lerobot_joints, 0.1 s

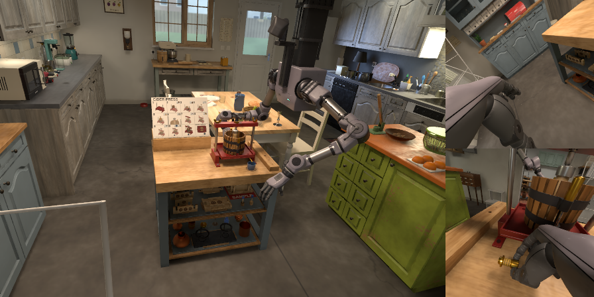R joints -2 22 97 65 -108 -65, 285 -281 789, -43 4 -90, 9 100 0, 6, tips 15 31 124, 21 58 125, 5 45 63, -12 42 56, -28 40 51. L joints -48 67 111 12 -24 56, 331 482 852, 0 0 -100, -100 0 0, 96, tips 15 12 123, 26 -105 124, 5 -106 125, -16 -106 122, -40 -102 103. Torso joints 506. Base. Camera 935 1502 1653, -27 -86 -43, -96 26 7
{"right_j1.pos": -2.3, "right_j2.pos": 21.8, "right_j3.pos": 96.7, "right_j4.pos": 64.5, "right_j5.pos": -107.9, "right_j6.pos": -65.0, "right_grip.pos": 6, "right_thumb_x.pos": 15.3, "right_thumb_y.pos": 30.9, "right_thumb_z.pos": 124.2, "right_index_x.pos": 21.4, "right_index_y.pos": 58.4, "right_index_z.pos": 125.5, "right_middle_x.pos": 5.0, "right_middle_y.pos": 44.5, "right_middle_z.pos": 63.3, "right_ring_x.pos": -11.7, "right_ring_y.pos": 42.5, "right_ring_z.pos": 56.0, "right_little_x.pos": -27.7, "right_little_y.pos": 40.0, "right_little_z.pos": 51.1, "left_j1.pos": -48.0, "left_j2.pos": 67.1, "left_j3.pos": 111.3, "left_j4.pos": 11.7, "left_j5.pos": -23.6, "left_j6.pos": 56.3, "left_grip.pos": 100, "left_thumb_x.pos": 15.0, "left_thumb_y.pos": 12.0, "left_thumb_z.pos": 123.1, "left_index_x.pos": 25.9, "left_index_y.pos": -105.4, "left_index_z.pos": 124.4, "left_middle_x.pos": 5.0, "left_middle_y.pos": -106.2, "left_middle_z.pos": 125.3, "left_ring_x.pos": -16.1, "left_ring_y.pos": -106.3, "left_ring_z.pos": 121.7, "left_little_x.pos": -39.7, "left_little_y.pos": -102.0, "left_little_z.pos": 103.2, "t1.pos": 505.7, "forward.pos": 0.0, "left.pos": 0.0, "turn_left.pos": 0.0}

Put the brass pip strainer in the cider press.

{"right_j1.pos": -2.7, "right_j2.pos": 21.8, "right_j3.pos": 99.5, "right_j4.pos": 61.2, "right_j5.pos": -108.3, "right_j6.pos": -61.6, "right_grip.pos": 0, "right_thumb_x.pos": 17.5, "right_thumb_y.pos": 38.9, "right_thumb_z.pos": 122.6, "right_index_x.pos": 21.4, "right_index_y.pos": 50.4, "right_index_z.pos": 122.8, "right_middle_x.pos": 5.0, "right_middle_y.pos": 44.6, "right_middle_z.pos": 63.2, "right_ring_x.pos": -11.6, "right_ring_y.pos": 42.5, "right_ring_z.pos": 55.9, "right_little_x.pos": -27.5, "right_little_y.pos": 40.0, "right_little_z.pos": 51.1, "left_j1.pos": -47.9, "left_j2.pos": 67.1, "left_j3.pos": 111.3, "left_j4.pos": 11.7, "left_j5.pos": -23.7, "left_j6.pos": 56.2, "left_grip.pos": 100, "left_thumb_x.pos": 15.0, "left_thumb_y.pos": 11.9, "left_thumb_z.pos": 123.1, "left_index_x.pos": 25.9, "left_index_y.pos": -105.4, "left_index_z.pos": 124.4, "left_middle_x.pos": 5.0, "left_middle_y.pos": -106.2, "left_middle_z.pos": 125.3, "left_ring_x.pos": -16.1, "left_ring_y.pos": -106.3, "left_ring_z.pos": 121.7, "left_little_x.pos": -39.7, "left_little_y.pos": -102.0, "left_little_z.pos": 103.2, "t1.pos": 505.7, "forward.pos": 0.1, "left.pos": 0.0, "turn_left.pos": 0.0}
